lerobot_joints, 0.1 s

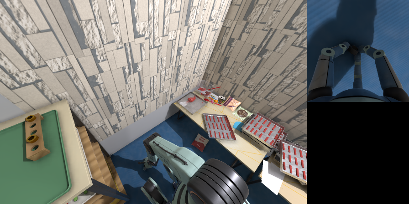R joints 6 110 61 -29 -25 89, 363 -13 30, 31 14 -94, 40 -92 -1, 21, tips 0 -33 151, 10 4 147, -10 5 147. Torso joints 9. Base. Camera 82 154 1256, 49 -48 -73, -69 -72 0
{"j1.pos": 6.5, "j2.pos": 109.8, "j3.pos": 60.9, "j4.pos": -28.6, "j5.pos": -25.0, "j6.pos": 88.5, "grip.pos": 15, "thumb_x.pos": 0.0, "thumb_y.pos": -32.9, "thumb_z.pos": 150.9, "index_x.pos": 10.3, "index_y.pos": 3.6, "index_z.pos": 146.6, "middle_x.pos": -9.7, "middle_y.pos": 5.3, "middle_z.pos": 146.5, "t1.pos": 9.0, "forward.pos": 0.0, "left.pos": 0.0, "turn_left.pos": 0.0}

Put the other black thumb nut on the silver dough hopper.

{"j1.pos": 6.8, "j2.pos": 108.0, "j3.pos": 64.4, "j4.pos": -27.4, "j5.pos": -26.5, "j6.pos": 86.8, "grip.pos": 13, "thumb_x.pos": 0.0, "thumb_y.pos": -31.6, "thumb_z.pos": 151.1, "index_x.pos": 10.0, "index_y.pos": 3.1, "index_z.pos": 146.5, "middle_x.pos": -9.3, "middle_y.pos": 4.1, "middle_z.pos": 146.0, "t1.pos": 9.0, "forward.pos": 0.2, "left.pos": 0.0, "turn_left.pos": 0.0}
